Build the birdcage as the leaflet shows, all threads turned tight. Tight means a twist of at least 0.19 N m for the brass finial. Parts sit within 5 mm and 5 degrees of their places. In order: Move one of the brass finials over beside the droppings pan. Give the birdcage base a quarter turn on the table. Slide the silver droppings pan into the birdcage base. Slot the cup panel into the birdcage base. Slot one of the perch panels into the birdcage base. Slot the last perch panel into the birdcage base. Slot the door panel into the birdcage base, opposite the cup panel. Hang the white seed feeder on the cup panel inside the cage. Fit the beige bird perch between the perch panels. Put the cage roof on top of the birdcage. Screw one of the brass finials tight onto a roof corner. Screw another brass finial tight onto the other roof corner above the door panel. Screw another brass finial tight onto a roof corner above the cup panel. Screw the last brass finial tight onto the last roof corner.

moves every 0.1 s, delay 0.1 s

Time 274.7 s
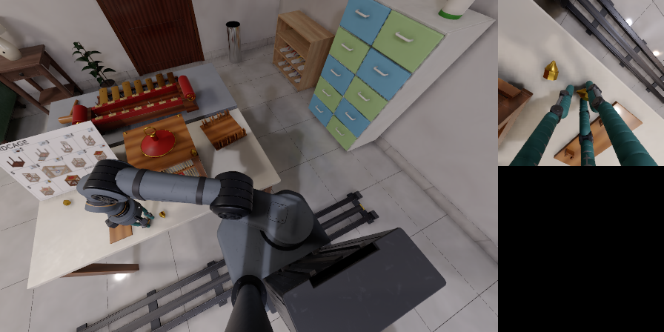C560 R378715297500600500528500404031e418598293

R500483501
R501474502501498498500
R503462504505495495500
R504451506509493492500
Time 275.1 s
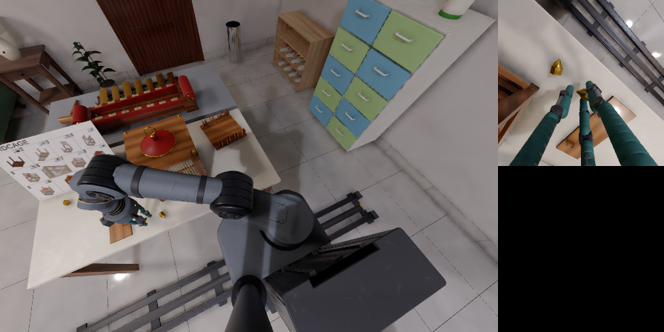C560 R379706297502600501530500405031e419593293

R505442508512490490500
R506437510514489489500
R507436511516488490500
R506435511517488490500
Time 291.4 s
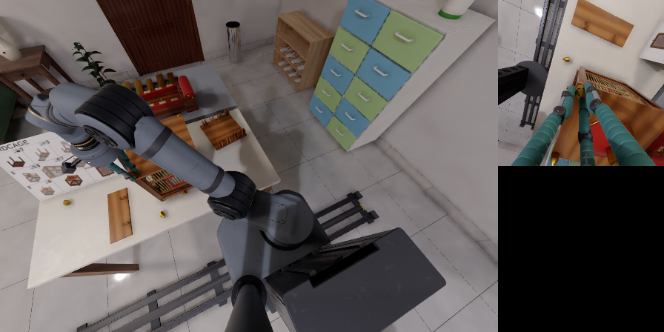C560 R389648325499600499401499513023e442558306

R499502504500552500500
R499501504500552499500
R499501504500552499500
R499502504500552500500
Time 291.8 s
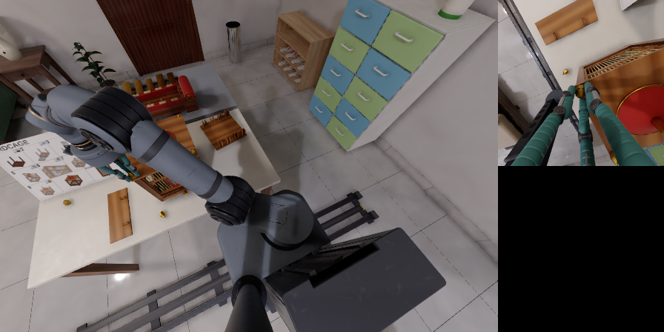C560 R389648325499600499438500578023e442558304

R499501504500552500500
R499501504500552499500
R499502503500550499500
R499502503500545499500
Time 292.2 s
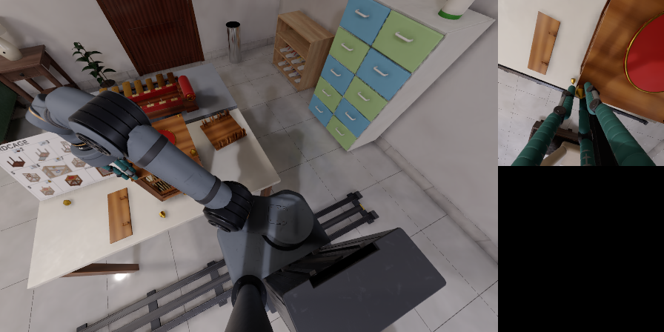C560 R389648325499600499510501600023e441559302

R499502503500535500500
R499502503500518500500
hold
hold
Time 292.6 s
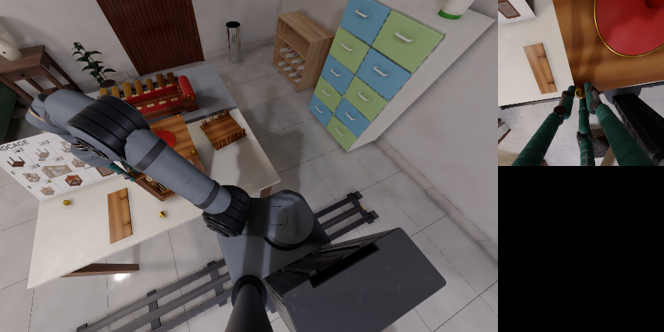C560 R389648325499600500556501583023e441560301

R500501502500482500510
R500501502500463500500
R500501502500452500500
R500500500500446500500
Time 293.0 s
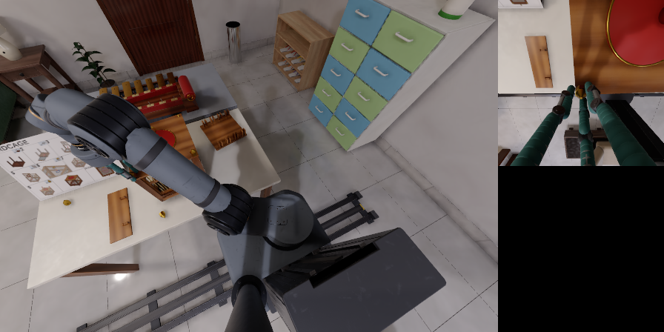C560 R389648325499600499533501594029e441559301

R500498499500443501500
R500498499500442501500
R500498500500443501500
R500499501501443501500
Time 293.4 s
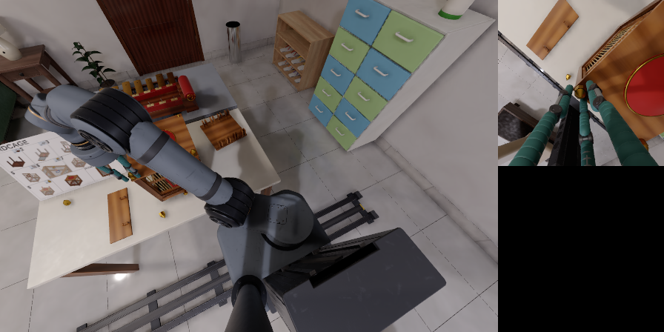C560 R389647325499600499452500588033e442558303

R500500500501443501500
R500500500500443500500
R500500500500443500500
R500500500500443500500
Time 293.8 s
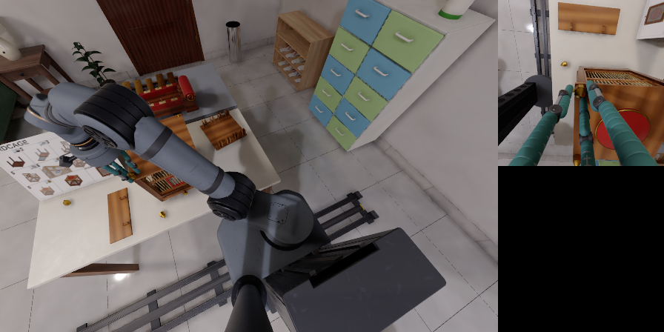C560 R389647325499600500402499522033e443558305

R500500500500443500500
R500500500500442501500
R500500500500443501500
R500500500500443500500
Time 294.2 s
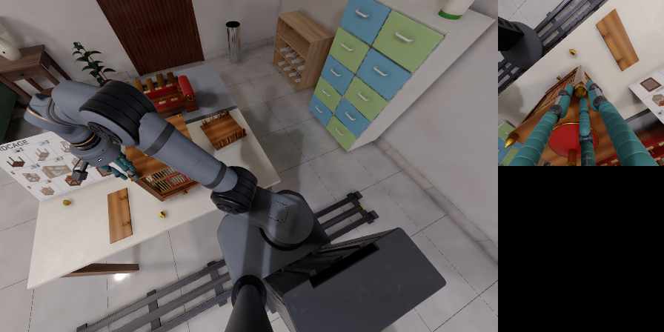C560 R389647325499600500420499440033e444558308

R500500500500443500500
R500500500500443500500
R500500500500442500500
R500500500500442501500
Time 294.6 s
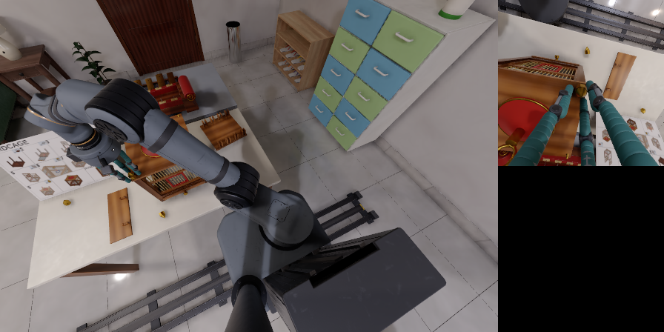C560 R389647325499600500492500400033e445559309

R500501500500443501500
R501501500500444500500
R500500500501443500500
R500500500501443500500
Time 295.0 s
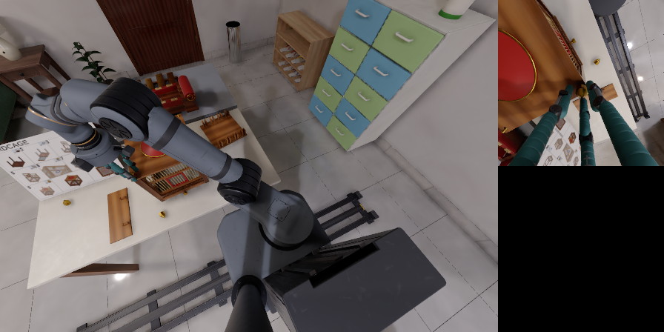C560 R389647325499600499570500429033e445560311

R500500500500443501500
R500500500500444501500
R500500500500448500500
R500500500501460500480
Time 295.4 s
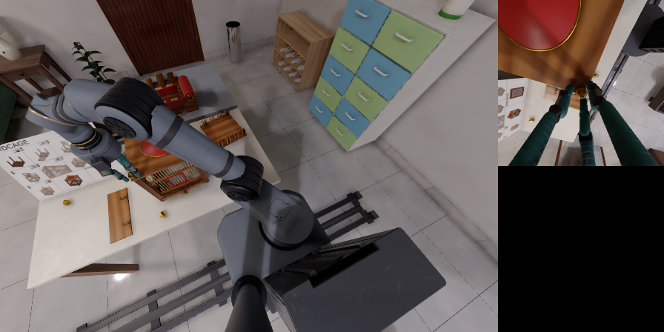C560 R389647325499600499600501506033e446560312

R500500500500492500500
R500500500500525500500
R500500500500546500500
R500500501500554499500
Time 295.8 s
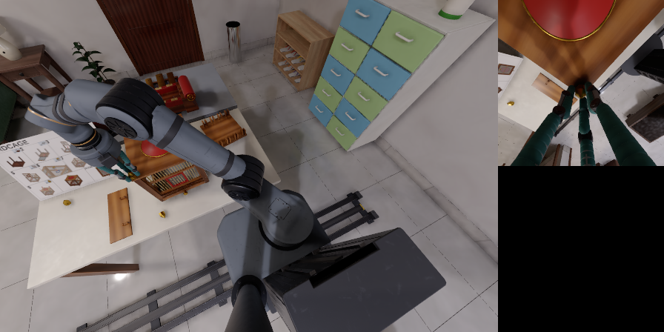C560 R389647324499600499598501522025e446560312

R500500501499556499500
R500500501499557500500
R500500501500557500500
R500500501499556500500
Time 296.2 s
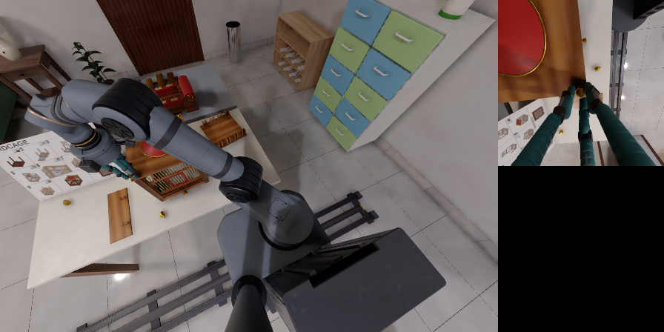C560 R389647325499600500582501443023e445560311

R500500501499556500500
R500500501499557499500e497497494
R500500501499557499500
R500500501500557500500
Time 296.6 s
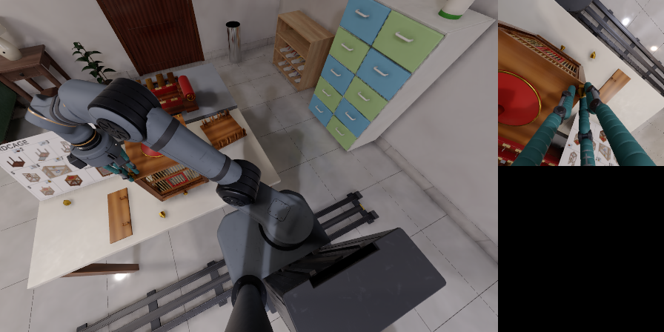C560 R389648325499600499513500401023e444559310

R500500501500557500500
R499500501499557499500
R499500501499556499500
R499500501500556500500
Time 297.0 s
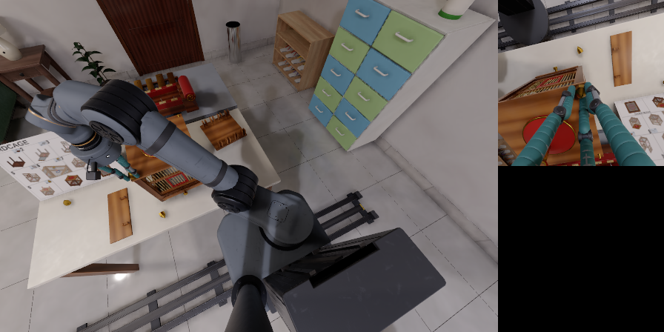C560 R389648325499600499434499425023e444558308

R499500501500557500500
R499500501500557500500
R499500501500556500500
R499500502499556499500
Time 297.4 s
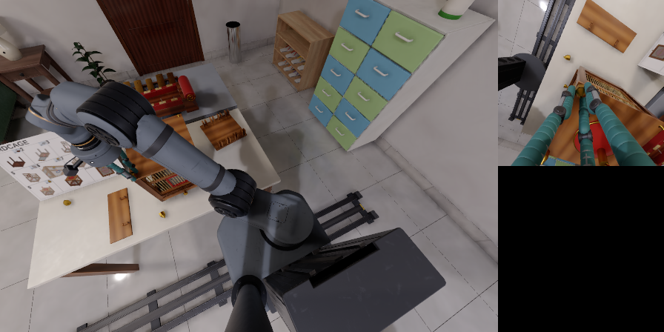C560 R389648325499600500400499500023e443558306

R499500502499557499500
R499500502500557500500
R499500502500556500500
R499500502500556499500
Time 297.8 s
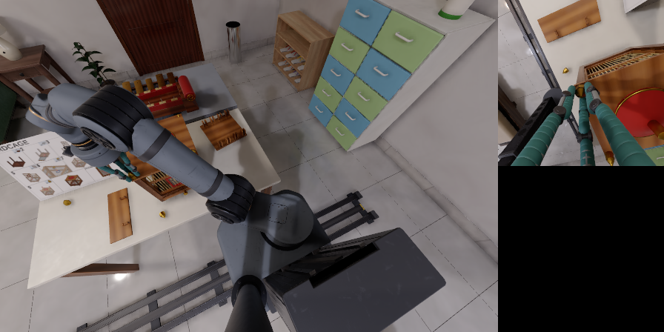C560 R390648324499600499434500575023e442558304

R499500502500556499500
R499500502500556499500
R499500502500551499500
R499500502500542499500
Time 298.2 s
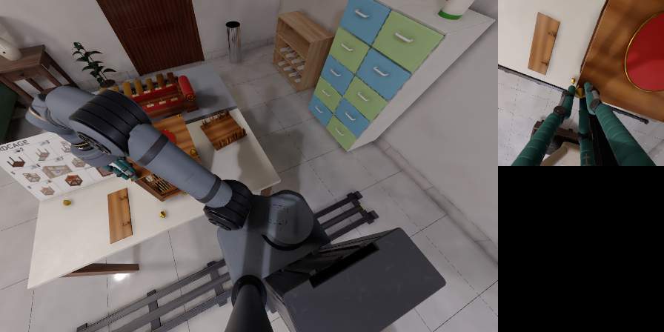C560 R389648324499600499512501599023e442559302

R499500502500525500500
hold
hold
hold
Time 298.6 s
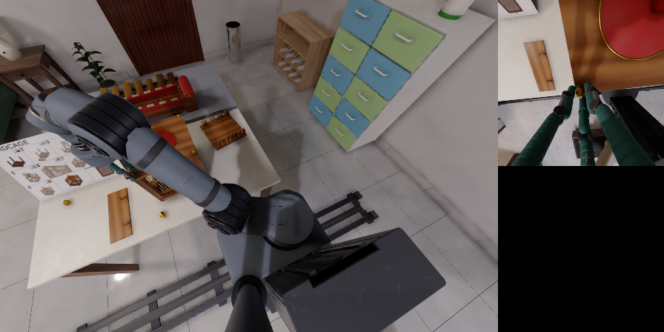C560 R389648324499600499550501587023e441559301

R500500501500500500500
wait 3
R500500500500500500500
hold
hold
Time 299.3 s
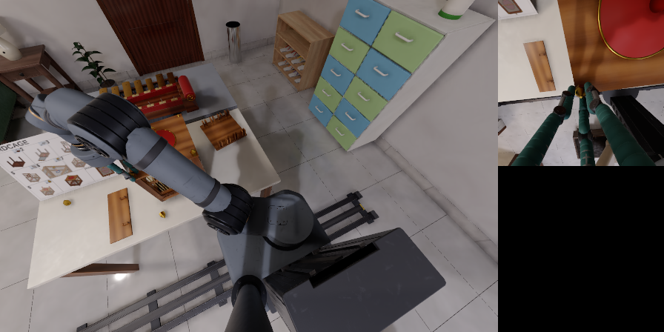C560 R390648324499600499551501586023e442559301

hold
R500500501500481500510
R500500502500463500500
R500500502500453500500
R500500501500448501500
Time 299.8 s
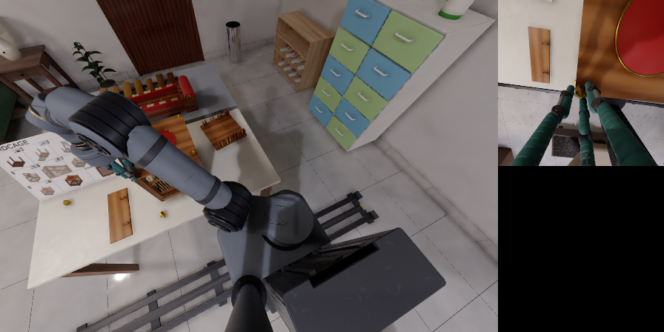C560 R390648325499600499518501598031e442559302

R500500499501445501500
R500500499501444501500
R500500500500444500500
R500500500500445500500
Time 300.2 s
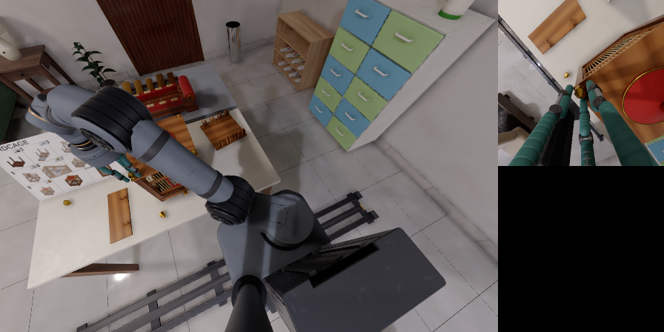C560 R389648325499600500440500580033e442558304

R500500500500444501500
R500500499500444501500
R500500500500445500500
R500500501500445500500
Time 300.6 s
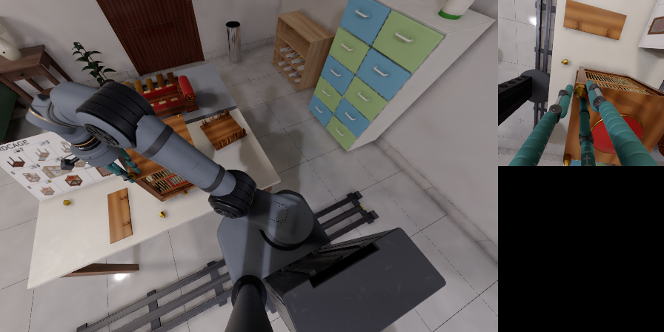C560 R389648325499600500400499509033e443558306

R500500501500445500500
R500500500500445501500
R500500499500444501500
R500500500500444500500
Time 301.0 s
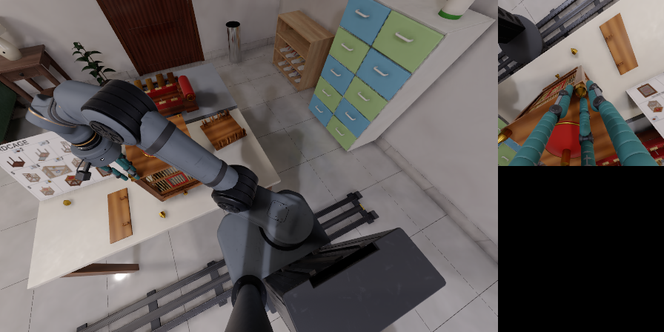C560 R389648325499600500426499433033e444558308

R500500500500445500500
R500500500500445501500
R500500500500444501500
R500500500500445500500
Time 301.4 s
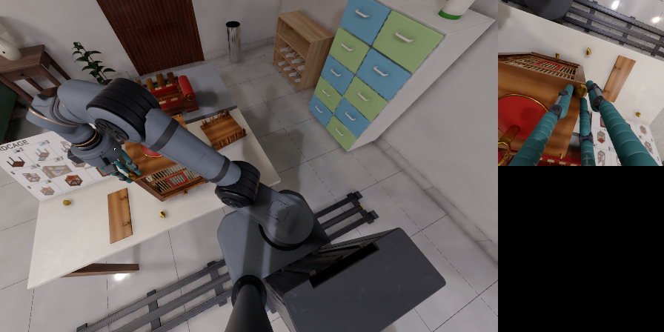C560 R389648325499600499499499400033e445559310

R500500500501445500500
R500500500501444500500
R500500500500444500500
R500500500500444500500
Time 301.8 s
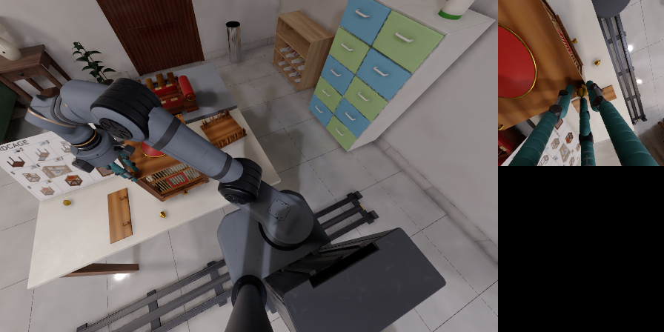C560 R389648325499600500574500432033e445560311

R500500500500445501500
R500500500500446501500
R500500500500450500500
R500500500500461500480
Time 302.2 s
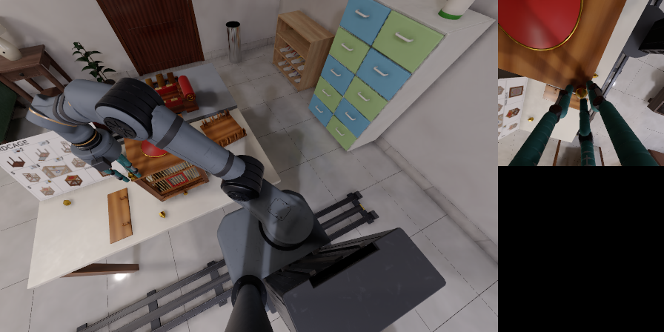C560 R389648325499600499600501507033e446560312

R500501500500494500500
R500500500500528500500
R500500500500548500500
R500499501500556500500
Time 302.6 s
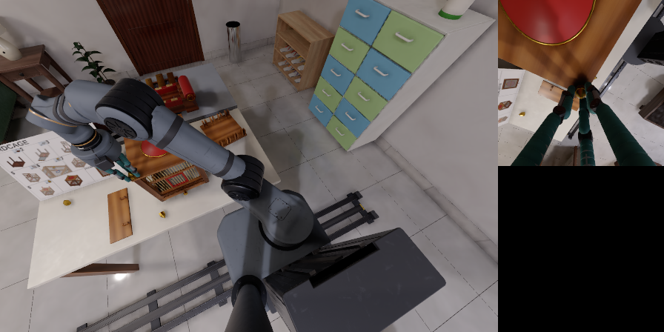C560 R389648325499600499600501501024e446561312

R500499501500559499500
R500499501499560499500
R500500501499559500500
R499500501500559500500
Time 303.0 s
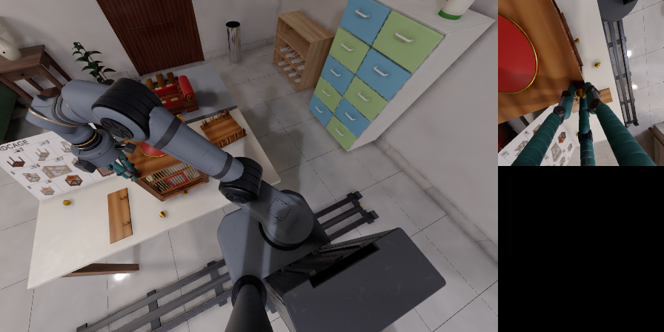C560 R390648325499600499565500424023e445560312

R499500501500559500500
R499500501499560500500
R499500501499560500500
R499500501499559499500
